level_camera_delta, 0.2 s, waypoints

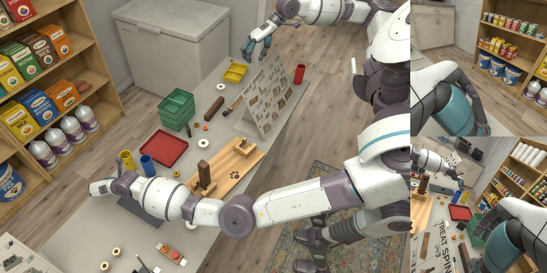R 191 750 1121, -18 98 -10, -91 -20 -36, 46, tips 21 24 153, 34 91 154, 9 92 154. L -515 1046 634, -26 76 59, 91 -1 42, 31, tips 21 -21 153, 22 -92 154, 9 -54 85. Base. Camera 1907, -4 76 65, 100 6 0

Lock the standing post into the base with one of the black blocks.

R500500500500500500501t500500500i500500500 L500491500500500500485t501483498i502517497m500500497
